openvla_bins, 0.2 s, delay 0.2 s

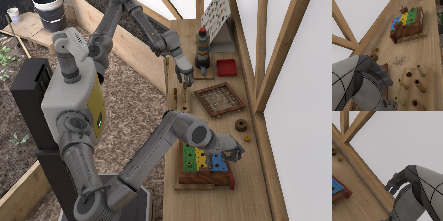R 179 162 1160, 7 72 69, 95 -27 19, 66, tips 12 10 134, 25 92 135, 7 92 135, -11 43 71. L 89 -137 1812, 7 73 68, -62 -50 60, 30, tips 15 -27 134, 25 -74 135, 7 -74 135, -11 -43 71. Base. Camera 1268, -7 -72 -69

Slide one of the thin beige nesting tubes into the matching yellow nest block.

128 128 128 128 128 128 162 128 128 128 128 128 128 128 128 128 128 128 128 128 128 128 128 128 128 75 128 128 128 128 128 128 128 128 128 128 128 128 128 128 128
